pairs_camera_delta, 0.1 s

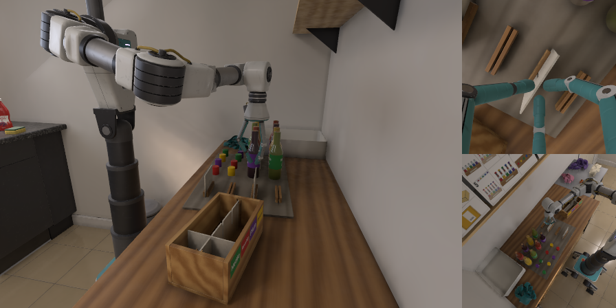R 84 22 885, -1 95 30, 99 5 -11, 13, tips 0 -13 199, 11 7 199, -11 7 199. Base. Camera 427, 1 -95 -30

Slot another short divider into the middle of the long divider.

position x=+7 y=-2 z=+17 rotation rx=+0.1 ry=+1.5 rz=+0.4 thumb thumb_x=+0 thumb_y=+1 thumb_z=+0 index index_x=+0 index_y=+0 index_z=+0 middle middle_x=+0 middle_y=+0 middle_z=+0 | base forward=+0 left=+0 turn_left=+0.0
